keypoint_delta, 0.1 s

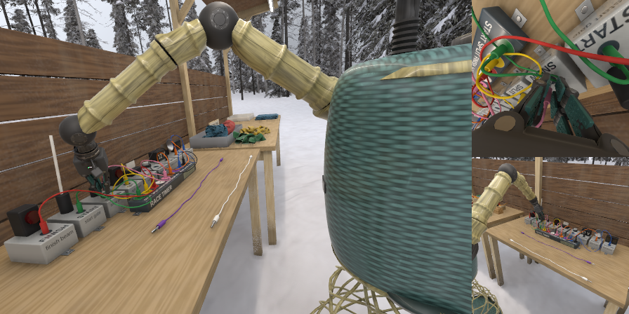R -480 262 740, -16 88 44, -93 0 -36, 12. Base. Camera 368, -2 26 97, 100 9 0

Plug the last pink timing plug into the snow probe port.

R500502500488501496511501505 B500500500
